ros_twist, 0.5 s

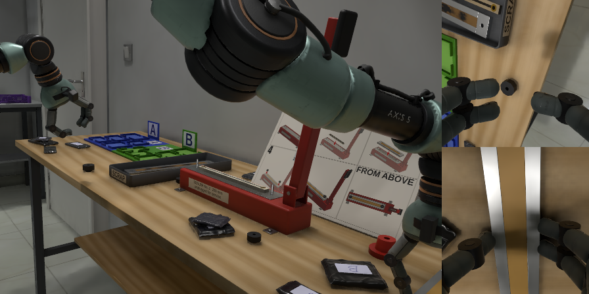R 454 -596 16, 0 0 -100, -13 -99 0, 38, tips 0 -27 145, 12 28 146, -12 28 146. L 431 279 146, 46 5 -88, -89 1 -46, 26, tips 0 22 130, 12 -21 130, -12 -21 131. Base. Camera -123 -678 324, 76 62 -19, 64 -77 4

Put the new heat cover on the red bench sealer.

right_twist: {linear: {x: 0.000, y: -0.001, z: 0.050}, angular: {x: 0.00, y: 0.00, z: 0.00}}
right_gripper: {position: 0.023}
right_thumb: {thumb_x: 0.000, thumb_y: 0.000, thumb_z: 0.000}
right_index: {index_x: 0.000, index_y: 0.000, index_z: 0.000}
right_middle: {middle_x: 0.000, middle_y: 0.000, middle_z: 0.000}
left_twist: {linear: {x: 0.001, y: -0.001, z: 0.000}, angular: {x: 0.00, y: 0.00, z: 0.00}}
left_gripper: {position: 0.026}
left_thumb: {thumb_x: 0.000, thumb_y: 0.000, thumb_z: 0.000}
left_index: {index_x: 0.000, index_y: 0.000, index_z: 0.000}
left_middle: {middle_x: 0.000, middle_y: 0.000, middle_z: 0.000}
cmd_vel: {linear: {x: 0.000, y: 0.000}, angular: {z: 0.000}}
